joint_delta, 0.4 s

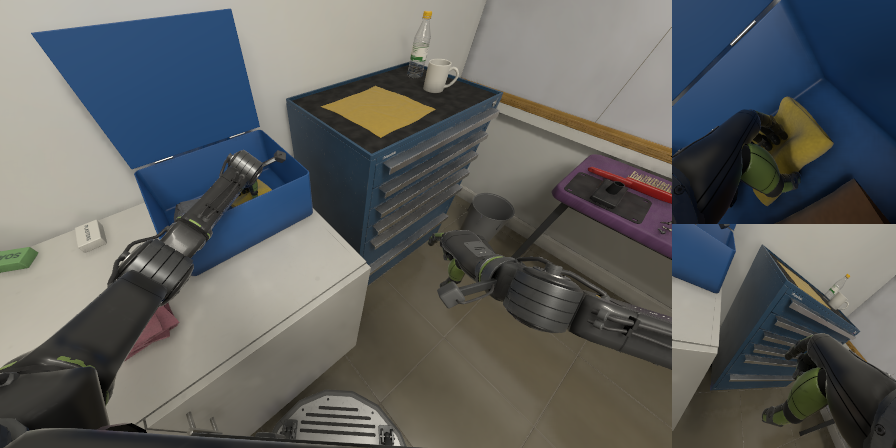R joints 43 71 -64 144 17 -65 72, 401 -198 125, 28 8 -96, 94 16 28, 54, tips 15 -1 125, 15 94 125, 7 43 74, -10 41 66, -21 39 60. L joints 56 19 -41 52 8 -71 63, 689 305 32, 8 3 -100, -75 -65 -8, 51, tips 15 -16 124, 21 -82 125, 4 -82 125, -13 -79 122, -28 -81 110. Torso joints 395. Base. Head 3 49. Camera 100 3 581, 66 3 -75, 5 -100 0

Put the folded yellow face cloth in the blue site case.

R500500500500500500500501i500499500r500500500l501500500 L500499500498500501500514t500507500i500493500m500492500r500493500l500494500 B500500500 E500500
